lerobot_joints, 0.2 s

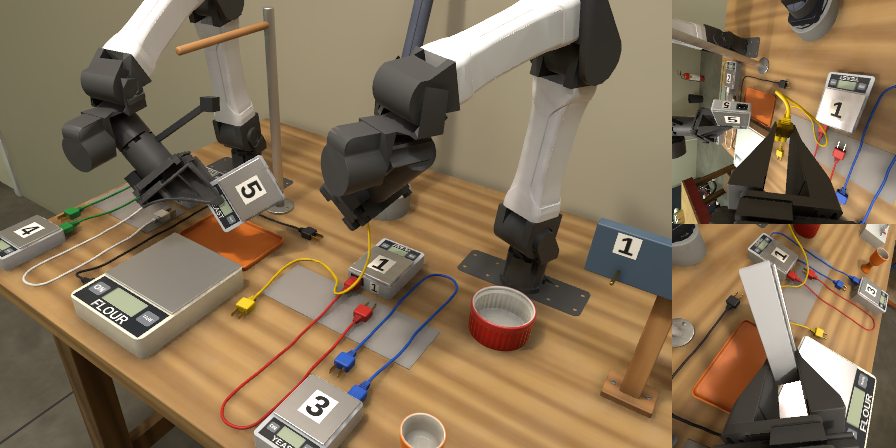R joints 8 8 113 62 46 52, 298 -125 120, -13 68 -72, 74 55 38, 25. L joints 23 -4 109 72 47 20, 219 96 172, -22 -64 -73, -2 75 -66, 19. Camera 818 483 576, -68 -49 -55, -59 81 0
{"right_j1.pos": 7.5, "right_j2.pos": 7.7, "right_j3.pos": 113.4, "right_j4.pos": 62.2, "right_j5.pos": 46.2, "right_j6.pos": 51.6, "right_grip.pos": 33, "left_j1.pos": 22.6, "left_j2.pos": -3.6, "left_j3.pos": 108.7, "left_j4.pos": 71.5, "left_j5.pos": 47.2, "left_j6.pos": 20.0, "left_grip.pos": 25}

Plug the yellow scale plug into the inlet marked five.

{"right_j1.pos": 7.5, "right_j2.pos": 7.7, "right_j3.pos": 113.4, "right_j4.pos": 62.2, "right_j5.pos": 46.2, "right_j6.pos": 51.6, "right_grip.pos": 20, "left_j1.pos": 29.8, "left_j2.pos": 0.6, "left_j3.pos": 108.0, "left_j4.pos": 64.7, "left_j5.pos": 39.4, "left_j6.pos": 27.2, "left_grip.pos": 12}
